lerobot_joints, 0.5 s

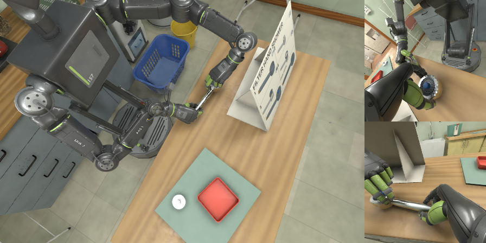R joints 38 18 -60 107 8 -67 101, 504 64 16, 20 66 -72, 96 -28 0, 10, tips 16 30 124, 15 64 125, 6 45 63, -10 43 56, -22 42 51. L joints 84 27 -89 45 122 -97 -108, 544 202 48, 0 0 -100, 59 81 0, 69, tips 15 -4 124, 23 -89 125, 6 -89 126, -10 -40 66, -21 -39 59. Torso joints 403. Base. Camera 631 -249 783, -21 27 -94, 92 38 -9
{"right_j1.pos": 38.5, "right_j2.pos": 18.0, "right_j3.pos": -59.5, "right_j4.pos": 107.2, "right_j5.pos": 8.0, "right_j6.pos": -66.8, "right_j7.pos": 100.8, "right_grip.pos": 10, "right_thumb_x.pos": 15.6, "right_thumb_y.pos": 29.6, "right_thumb_z.pos": 124.4, "right_index_x.pos": 15.4, "right_index_y.pos": 63.8, "right_index_z.pos": 124.8, "right_middle_x.pos": 6.3, "right_middle_y.pos": 44.7, "right_middle_z.pos": 62.9, "right_ring_x.pos": -9.9, "right_ring_y.pos": 42.8, "right_ring_z.pos": 55.8, "right_little_x.pos": -21.9, "right_little_y.pos": 42.1, "right_little_z.pos": 50.8, "left_j1.pos": 84.0, "left_j2.pos": 27.1, "left_j3.pos": -88.5, "left_j4.pos": 44.6, "left_j5.pos": 122.1, "left_j6.pos": -96.9, "left_j7.pos": -108.0, "left_grip.pos": 72, "left_thumb_x.pos": 15.3, "left_thumb_y.pos": -4.2, "left_thumb_z.pos": 124.5, "left_index_x.pos": 23.4, "left_index_y.pos": -88.6, "left_index_z.pos": 125.5, "left_middle_x.pos": 6.3, "left_middle_y.pos": -88.7, "left_middle_z.pos": 125.8, "left_ring_x.pos": -9.7, "left_ring_y.pos": -40.3, "left_ring_z.pos": 66.1, "left_little_x.pos": -21.4, "left_little_y.pos": -39.4, "left_little_z.pos": 59.3, "t1.pos": 402.9, "forward.pos": 0.0, "left.pos": 0.0, "turn_left.pos": 0.0}

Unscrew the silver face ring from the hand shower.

{"right_j1.pos": 38.5, "right_j2.pos": 18.0, "right_j3.pos": -59.5, "right_j4.pos": 107.3, "right_j5.pos": 7.9, "right_j6.pos": -66.9, "right_j7.pos": 100.9, "right_grip.pos": 0, "right_thumb_x.pos": 17.9, "right_thumb_y.pos": 38.8, "right_thumb_z.pos": 121.8, "right_index_x.pos": 16.9, "right_index_y.pos": 54.7, "right_index_z.pos": 122.7, "right_middle_x.pos": 6.3, "right_middle_y.pos": 44.7, "right_middle_z.pos": 62.9, "right_ring_x.pos": -10.0, "right_ring_y.pos": 43.0, "right_ring_z.pos": 55.7, "right_little_x.pos": -21.6, "right_little_y.pos": 42.1, "right_little_z.pos": 50.7, "left_j1.pos": 83.9, "left_j2.pos": 27.5, "left_j3.pos": -88.4, "left_j4.pos": 45.2, "left_j5.pos": 122.2, "left_j6.pos": -96.3, "left_j7.pos": -107.0, "left_grip.pos": 49, "left_thumb_x.pos": 17.3, "left_thumb_y.pos": -42.9, "left_thumb_z.pos": 118.0, "left_index_x.pos": 22.4, "left_index_y.pos": -68.8, "left_index_z.pos": 123.5, "left_middle_x.pos": 6.3, "left_middle_y.pos": -68.4, "left_middle_z.pos": 121.6, "left_ring_x.pos": -9.7, "left_ring_y.pos": -40.3, "left_ring_z.pos": 63.1, "left_little_x.pos": -21.4, "left_little_y.pos": -39.4, "left_little_z.pos": 57.3, "t1.pos": 402.9, "forward.pos": 0.0, "left.pos": 0.0, "turn_left.pos": 0.0}
